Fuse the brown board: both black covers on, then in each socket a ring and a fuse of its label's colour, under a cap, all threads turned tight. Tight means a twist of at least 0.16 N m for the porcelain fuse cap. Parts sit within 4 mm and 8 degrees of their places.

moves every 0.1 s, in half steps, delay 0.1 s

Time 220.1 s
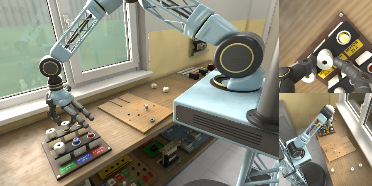C525 R409611419497600501598503482032t500471676i530625657m500526678r470625657e496469446

hold
R500504500498528498500
R498504500499558494500
R498504500499580494500t500501500m500498500
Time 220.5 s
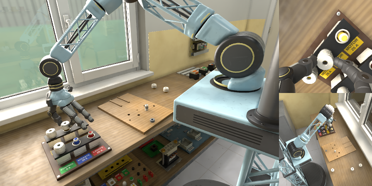C525 R409611419498600500595502468032t500471676i530625657m500526678r470625657e496469446

R498504498499592496500m500496499
R500504498500598498500m500493499
R500502498500600498500m500490498
R500502498500600500500t500503500m500488497
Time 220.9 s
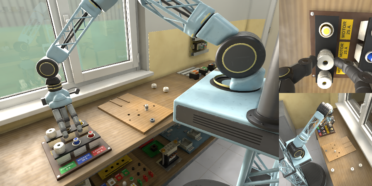C525 R409611418500600500555500416034t500470676i530625657m500527679r470625657e493466437

R498502498500602500500t500505500m500486496
R498500500500602500500
R498502500500602498500
R498502500500602498500
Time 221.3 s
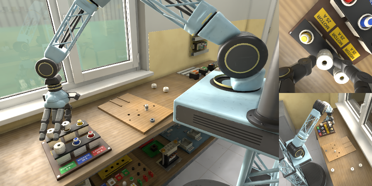C525 R409611418500600500482500402033t500469677i530625657m500525679r470625657e491462427

R498502500500602500500
R498502500500602500500t500504498m500500499
R498502500500604500500t500506497m500500499
R498502500500606500500t500509496e486496438
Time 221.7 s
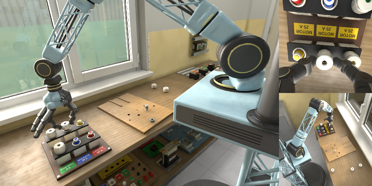C525 R408612418500600500419500442034t500468677i530625657m500526678r470625657e489460417

R496500499500608500500t500511495m500497499
R496500499502608500500t500513495m500495499
R496500499502606500500t500514495m500494499
R494498499500606500500
